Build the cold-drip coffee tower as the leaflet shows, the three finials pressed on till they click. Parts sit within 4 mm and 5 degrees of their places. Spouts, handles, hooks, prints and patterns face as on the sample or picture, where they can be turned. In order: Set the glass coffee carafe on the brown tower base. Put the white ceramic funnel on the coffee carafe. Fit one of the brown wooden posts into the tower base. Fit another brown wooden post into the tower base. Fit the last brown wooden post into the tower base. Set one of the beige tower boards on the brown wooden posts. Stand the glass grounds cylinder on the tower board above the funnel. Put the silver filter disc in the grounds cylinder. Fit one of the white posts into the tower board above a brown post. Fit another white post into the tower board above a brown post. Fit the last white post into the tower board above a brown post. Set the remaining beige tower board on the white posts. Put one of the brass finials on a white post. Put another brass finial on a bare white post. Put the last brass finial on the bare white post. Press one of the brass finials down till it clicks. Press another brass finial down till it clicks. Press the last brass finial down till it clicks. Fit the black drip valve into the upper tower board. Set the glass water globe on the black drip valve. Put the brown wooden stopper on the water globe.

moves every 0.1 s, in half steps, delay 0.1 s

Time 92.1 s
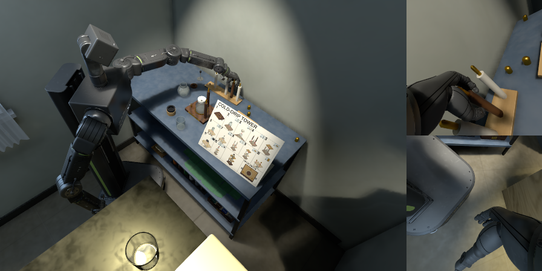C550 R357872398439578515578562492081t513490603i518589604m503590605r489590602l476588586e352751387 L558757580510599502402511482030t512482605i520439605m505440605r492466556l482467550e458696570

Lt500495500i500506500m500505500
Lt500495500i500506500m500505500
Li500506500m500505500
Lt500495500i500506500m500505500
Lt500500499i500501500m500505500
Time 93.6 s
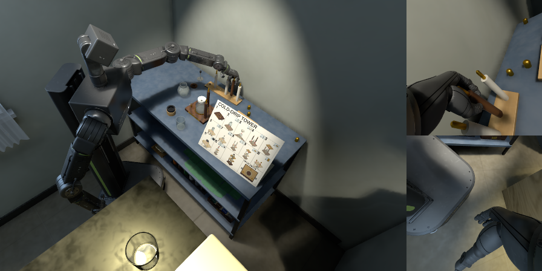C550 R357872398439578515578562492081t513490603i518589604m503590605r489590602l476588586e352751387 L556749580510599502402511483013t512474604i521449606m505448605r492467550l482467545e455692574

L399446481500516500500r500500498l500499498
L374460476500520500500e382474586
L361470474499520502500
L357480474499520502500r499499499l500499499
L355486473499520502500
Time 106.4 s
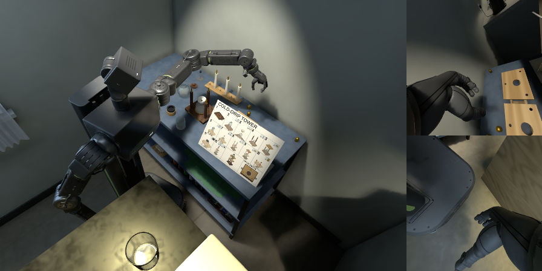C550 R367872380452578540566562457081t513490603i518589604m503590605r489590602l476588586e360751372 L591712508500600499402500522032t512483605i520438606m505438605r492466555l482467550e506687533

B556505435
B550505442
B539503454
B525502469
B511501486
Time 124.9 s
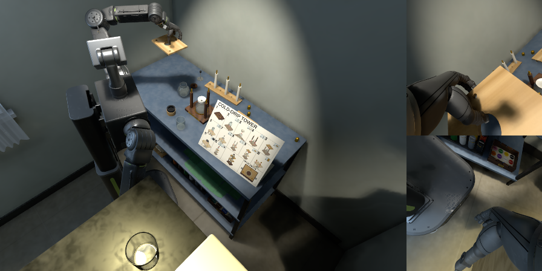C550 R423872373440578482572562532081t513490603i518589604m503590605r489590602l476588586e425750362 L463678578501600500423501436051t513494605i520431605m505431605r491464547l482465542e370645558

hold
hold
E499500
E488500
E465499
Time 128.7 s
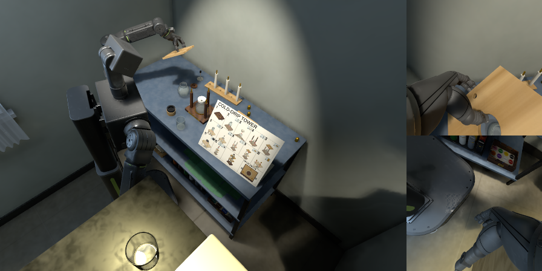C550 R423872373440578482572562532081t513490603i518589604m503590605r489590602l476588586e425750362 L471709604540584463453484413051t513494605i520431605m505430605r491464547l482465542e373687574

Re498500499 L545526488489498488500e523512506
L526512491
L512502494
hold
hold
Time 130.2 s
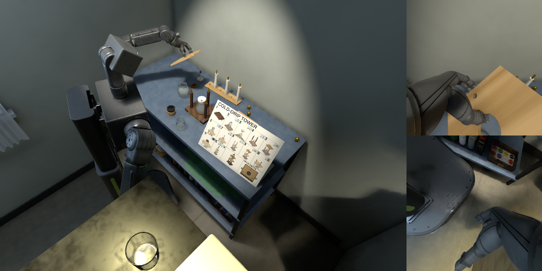C550 R423872373440578482572562532081t513490603i518589604m503590605r489590602l476588586e425750362 L482717599544579458451482414051t513494605i520431605m505430605r491464547l482465542e381692576

L603558372527526524500e606506516
L613556347534528529500e631494512
L609544335540530530500e650474503
Re502498504 L597530338544530531500e657450488
L580516355545528529500e649428475
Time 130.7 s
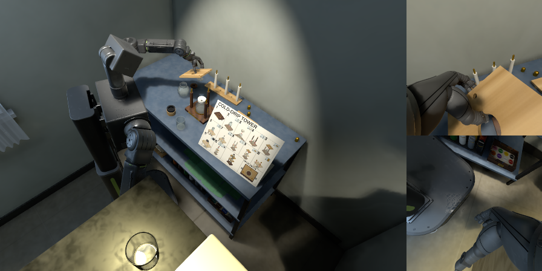C550 R424872373440578482572562532081t513490603i518589604m503590605r489590602l476588586e425750362 L503730572521593470439489422051t513494605i520431605m505430605r491464547l482465542e407689578

L559504385545522527500e633416464
L540492418540518523500e609410457
L526486450532512517500e578420459
L513484475521508512500e549440468
L505490489511504505500
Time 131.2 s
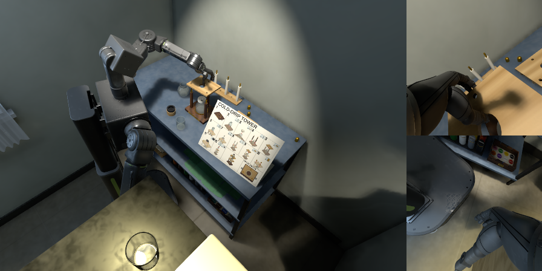C550 R424872373440578482572562532081t513490603i518589604m503590605r489590602l476588586e425750362 L513731553503600495430498429051t514494605i520431605m505431605r491464547l482465542e427676571

Lt503455486i497525494
L498496499
hold
hold
L498498499
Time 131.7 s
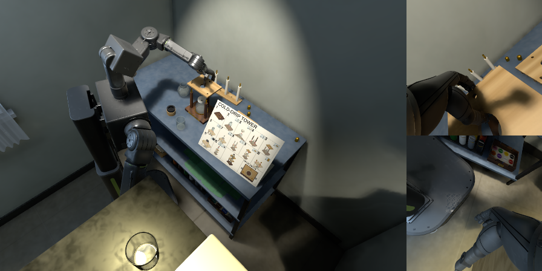C550 R424872373440578482572562532081t513490603i518589604m503590605r489590602l476588586e425750362 L514729552500600500428500430051t514494605i519431605m505431605r491464547l482465542e430672569

hold
L497500500t502455486
hold
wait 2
L498512499502500501500
L498528499
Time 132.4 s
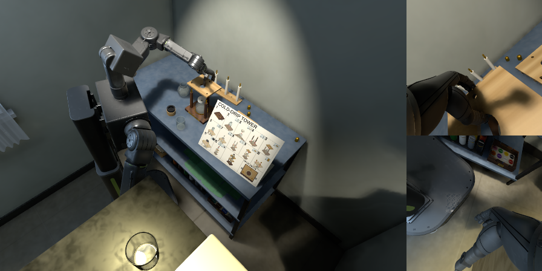C550 R424872373440578482572562532081t513490603i518589604m503590605r489590602l476588586e425750362 L514730552500600500428500430051t512494605i519431605m505431605r491464547l482465542e430672570

L498538499
L498536499
L496526499
L496514499
hold
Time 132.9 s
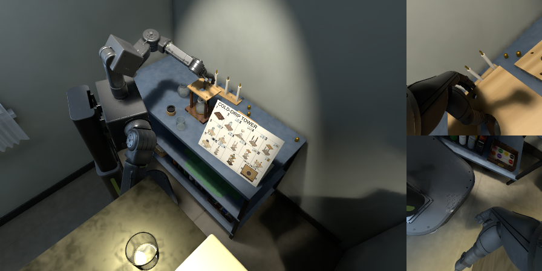C550 R424872373440578482572562532081t513490603i518589604m503590605r489590602l476588586e425750362 L514736552500600500428500430051t512494605i519431605m505431605r491464547l482465542e431675570

hold
hold
Lt502455486i499525495
L498498499
hold
hold
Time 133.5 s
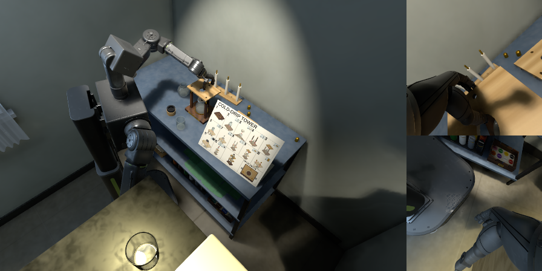C550 R424872373440578482572562532081t513490603i518589604m503590605r489590602l476588586e425750362 L514737552500600500428500430051t510494605i519431605m505430605r491464547l482465542e431675570

L500500500
L499502502499500502500
L499502502
L500502500
L498506499t506455486
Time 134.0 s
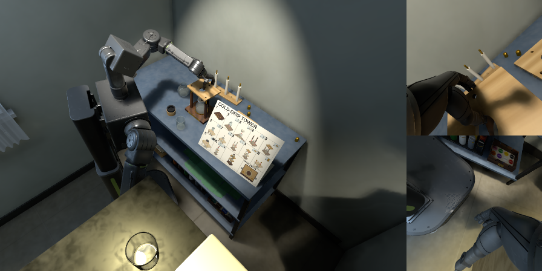C550 R424872373440578482572562532081t513490603i518589604m503590605r489590602l476588586e425750362 L514738552499600500428499430051t509494605i520431605m505430605r491464547l482465542e431676570

L498512499
L498516499
L498514499
L498510499
Lt507455486
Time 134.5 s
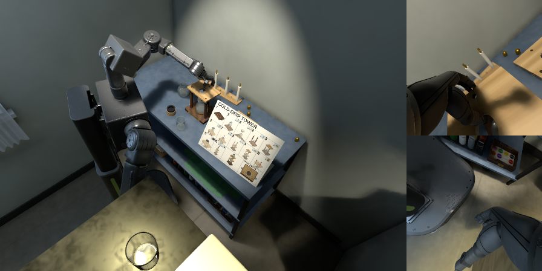C550 R424872373440578482572562532081t513490603i518589604m503590605r489590602l476588586e425750362 L514740552499600500428499430051t510494605i520431605m505430605r491464547l482465542e432677570

hold
hold
hold
L499496502
L500496503
L498496503
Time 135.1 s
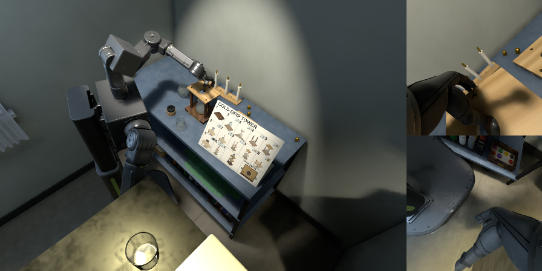C550 R424872373440578482572562532081t513490603i518589604m503590605r489590602l476588586e425750362 L514741552499600500428499430051t512494605i520431605m505430605r491464547l482465542e432677570

L494498501
hold
L493498495
hold
L499498492
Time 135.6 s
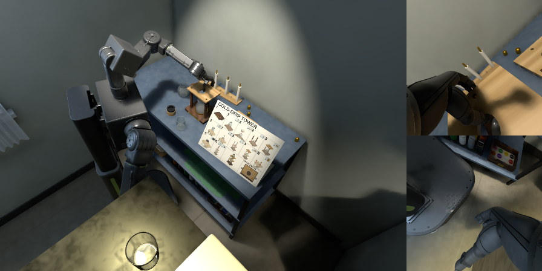C550 R424872373440578482572562532081t513490603i518589604m503590605r489590602l476588586e425750362 L514741553499600500428499430051t513494605i520431605m505430605r491464547l482465542e431677570

L502498494
L503498495
L503498500
L503498502
L500498503
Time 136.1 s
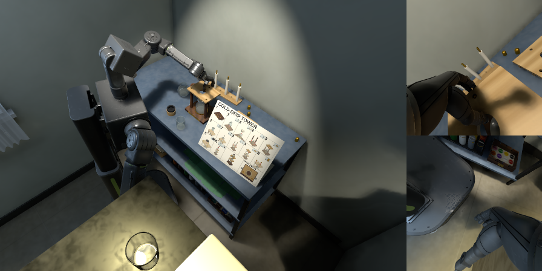C550 R424872373440578482572562532081t513490603i518589604m503590605r489590602l476588586e425750362 L514741552499600500428499430051t512494605i520431605m505430605r491464547l482465542e432677570

L497498500
hold
L496496499
Le498490499
hold
hold
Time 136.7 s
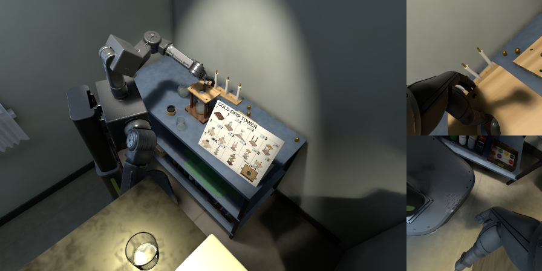C550 R424872373440578482572562532081t513490603i518589604m503590605r489590602l476588586e425750362 L514741552499600500428499430051t512494605i520431605m505430605r491464547l482465542e432677570

hold
hold
L497512500
L497524500
L497534500
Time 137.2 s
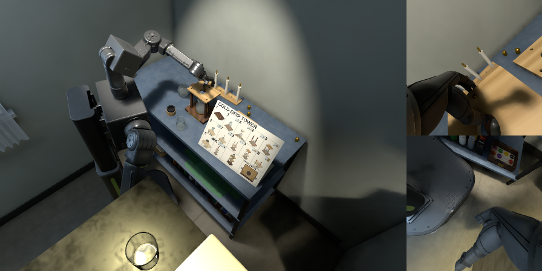C550 R424872373440578482572562532081t513490603i518589604m503590605r489590602l476588586e425750362 L514743553499600500428499430051t513494605i520431605m505430605r491464547l482465542e432677569

L497532498
L498522499
hold
hold
hold
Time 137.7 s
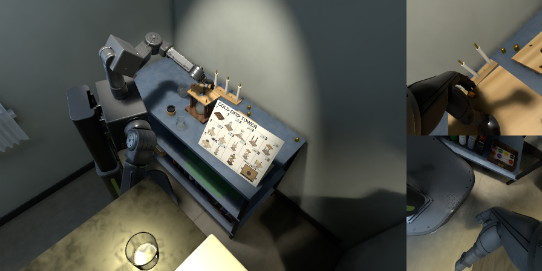C550 R424872373440578482572562532081t513490603i518589604m503590605r489590602l476588586e425750362 L514747552499600500428499430051t513494605i520431605m505430605r491464547l482465542e433679569

Lt503465492i499519497m500516496
L497496500t501488499i500507499m500506499
L497482500t500501500i500499500m500499500
L497464498500502500500t500501500
L493440495498512499500t500501500i500498500m500498500
L486424488494522498500t500501500i500498500m500498500
L472412473491534499500t500505499i500494500m500495500r500501501l500500501e448464515
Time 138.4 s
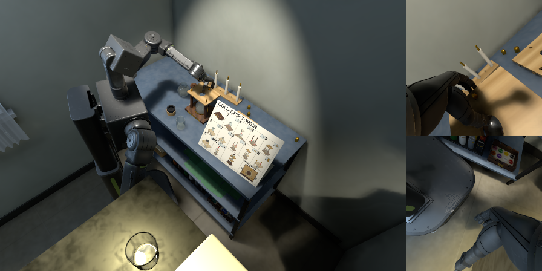C550 R424872373440578482572562532081t513490603i518589604m503590605r489590602l476588586e425750362 L513741552499600500426499433056t513497605i520429605m505429605r491464547l482465542e429676571

L457410457491540499500t500508499i500489500m500490500e440464516
L439420440490544498500t500508500i500488500m500488500r500502505l500501503e431472518
L429434428490546498500t500505500i500493500m500492500r500501504l501502505e431486518
L421454418488546499500t500501501i500499500m500498500e435494516
L416470411488548499500t500499500r500500502l500500503e439502513
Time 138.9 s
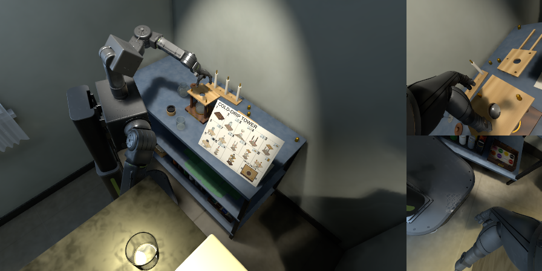C550 R424872373440578482572562532081t513490603i518589604m503590605r489590602l476588586e425750362 L505726543500600494411497454077t512506604i520416605m505417605r491466551l482466545e419672573

L412488409488548499500l500500502e442508513
L411504408488548499500t500499500r500500502e448516512
L413524412488546499500e457522509
L418542415488546499500r500500502l500500501
L426564424488546499500
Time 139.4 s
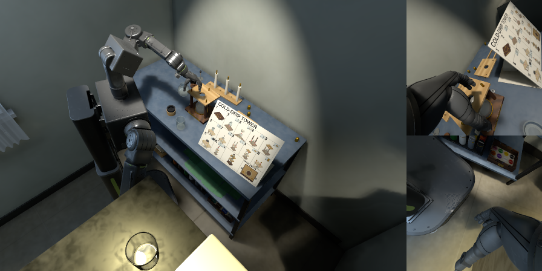C550 R424872373440578482572562532081t513490603i518589604m503590605r489590602l476588586e425750362 L488723525498599487401496486075t512505604i520417606m505417606r491466553l482467549e407673576

L433582431488548499500r500500502
L446598445488548499500
L458608456488546499500l501500500
L472612470488544499500e509544501
L479610481488542499500e514536500
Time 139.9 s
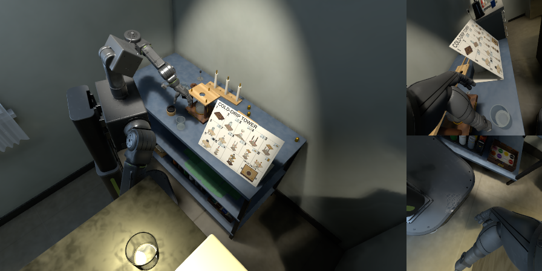C550 R423872373440578482572562532081t513490603i518589604m503590605r489590602l476588586e425750362 L474742511493598481403498523075t513504605i520417606m505417606r491466556l482467550e404685578

L488590489491534499500
L493566495494524498500
L498540499496514499500
L498522499498508499500
hold
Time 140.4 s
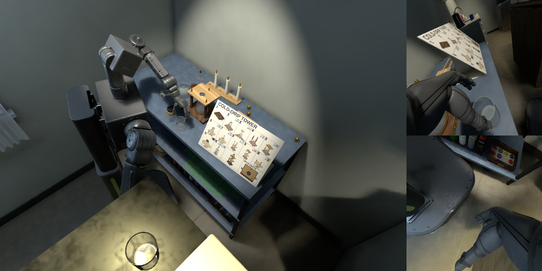C550 R424872373440578482572562532081t513490603i518589604m503590605r489590602l476588586e425750362 L472758509490597477409500542075t513504605i520417606m505417606r491466556l482467550e407689578

hold
hold
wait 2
L500512500
L500526503
L500542503
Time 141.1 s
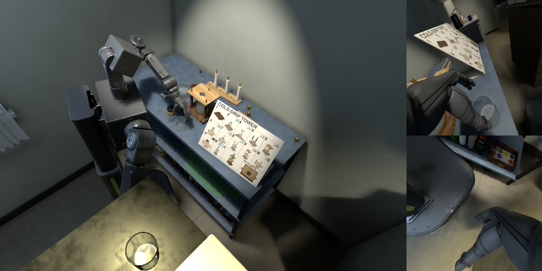C550 R424872373440578482572562532081t513490603i518589604m503590605r489590602l476588586e425750362 L472759509490597477410500543075t513504605i520417606m505417606r491466556l482467550e407689578

L500548503
L499546502
L500536500
L500522500
L500512500
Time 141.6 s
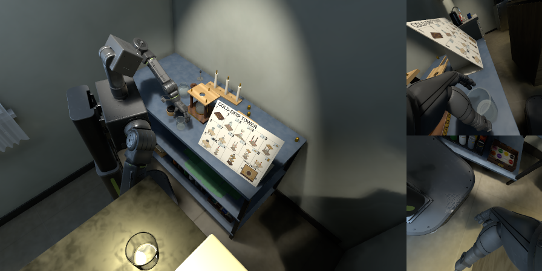C550 R424872373440578482572562532081t513490603i518589604m503590605r489590602l476588586e425750362 L472768509489597477410500543075t513504605i520417606m505417606r491466556l482467550e409693577

hold
L498502499
hold
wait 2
Lt500495500i500504500m500504500
hold
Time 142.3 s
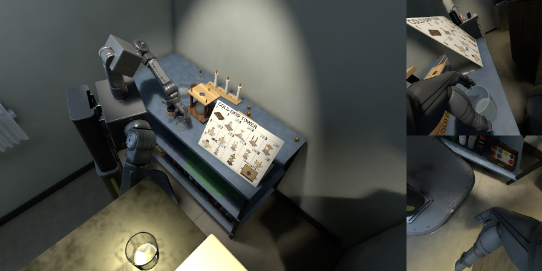C550 R424872373440578482572562532081t513490603i518589604m503590605r489590602l476588586e425750362 L472770509490597477410500543074t513504605i520417606m505417606r491466556l482467550e409694577

Li500504500m500504500
Lt500496500i500504500m500505500
Lt500495500i500504500m500505500
Li500504500m500505500
Lt500496500i500504500m500505500
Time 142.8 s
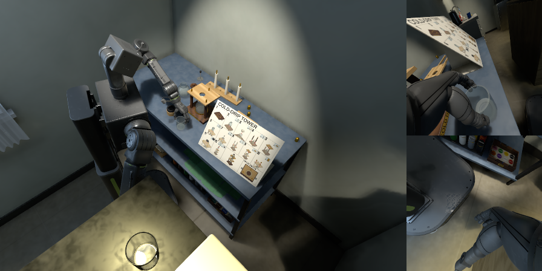C550 R424872373440578482572562532081t513490603i518589604m503590605r489590602l476588586e425750362 L472770509490597477410500543058t513496605i520425606m505426606r491466556l482467550e409694577

Lt500496500i500504500m500505500
Lt500496500i500504500m500505500
Lt500501500i500504500m500499500
Lt500495500i500501500m500502499
Lt500485499i500504500m500506499r500500498l500500498
Lt501476497i499508499m500511498
Lt501476497i499510499m500511498r500500497
L498490499t502476497i499512499m500514498l501500498
L498474499r500500498
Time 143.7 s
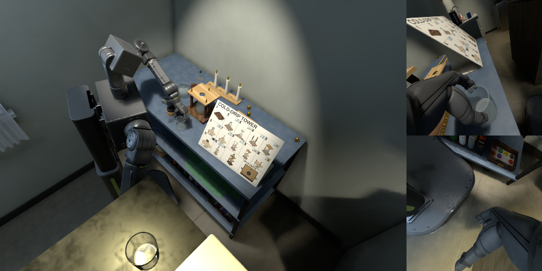C550 R424872373440578482572562532081t513490603i518589604m503590605r489590602l476588586e425750362 L472770509490597477410500543051t513492604i520428605m505428605r491466553l482467548e409694577

L500450500t502476496i499512499r500500498l501500498
L500428503m500513497r500500498l500500498
L505406506e480448501
L510390510t501476496r500500498l500500498
L517380517
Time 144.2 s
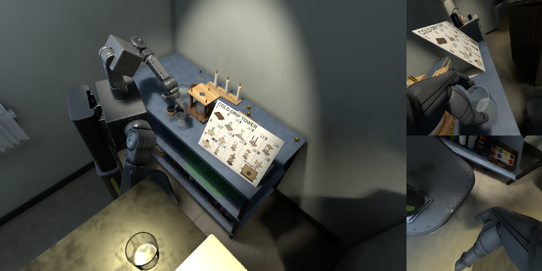C550 R424872373440578482572562532081t513490603i518589604m503590605r489590602l476588586e425750362 L473759510490597477410500543051t513493605i520429605m505429605r492466551l482467545e406689578

L525378527
L536384540r500499498l500499499
L548394551500500500500
L560408561
L569424573500498500500
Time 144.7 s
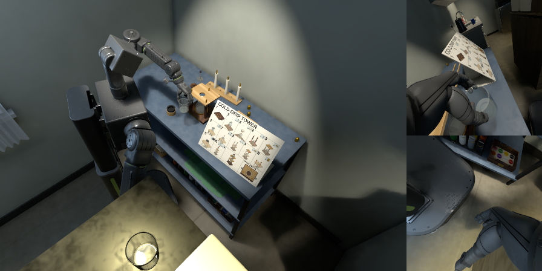C550 R423872373440578482572562532081t513490603i518589604m503590605r489590602l476588586e425750362 L480734518490597477410500543051t513493605i520429605m505429605r492466548l482466543e402679577

L577442581e531480495
L581458586e542482493
L583474588
L579492585
L567508572
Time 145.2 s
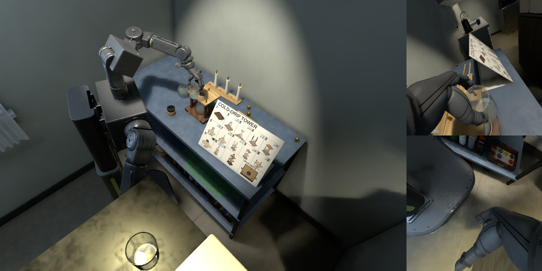C550 R424872373440578482572562532081t513490603i518589604m503590605r489590602l476588586e425751362 L496723535489597477409500542051t513493605i520429605m505429605r492466548l482466543e411676576

L548520551
L528522530
L512518514
L504510505
hold
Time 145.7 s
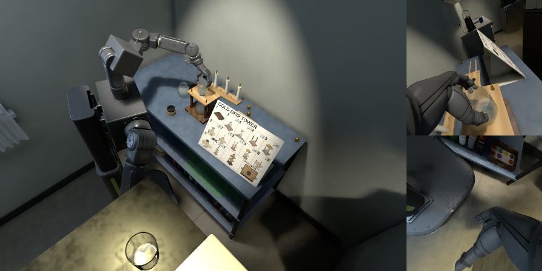C550 R424872373440578482572562532081t513490603i518589604m503590605r489590602l476588586e425751362 L505727544490597477409500542051t513493605i520429605m505429605r492466548l482466543e416678575

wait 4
L497498500
hold
hold
L498498499
hold
hold
L498508496501500498500
